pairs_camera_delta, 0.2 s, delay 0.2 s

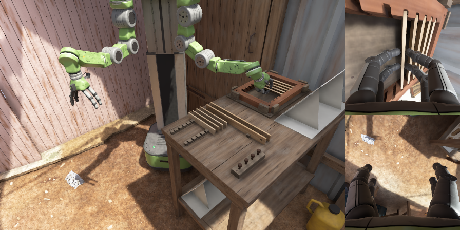R -459 -63 1129, 7 80 59, 95 12 -27, 126, tips 18 -74 147, 18 74 147, -18 74 147, -18 -74 147. L 579 -165 1307, 61 31 73, 52 -85 -8, 10, tips 19 13 145, 18 -12 146, -18 -12 145, -18 12 145. Base. Camera 722, -7 -80 -59

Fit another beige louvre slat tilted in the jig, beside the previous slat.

R: position x=+0 y=+0 z=+0 rotation rx=+0.0 ry=+0.0 rz=-0.1 | L: position x=-38 y=-16 z=-43 rotation rx=-0.4 ry=-0.3 rz=+0.6 grip=+5 thumb thumb_x=+0 thumb_y=+2 thumb_z=+2 index index_x=+0 index_y=-3 index_z=+1 middle middle_x=+0 middle_y=-3 middle_z=+1 ring ring_x=+0 ring_y=+3 ring_z=+1 | base forward=+0 left=+0 turn_left=+0.0
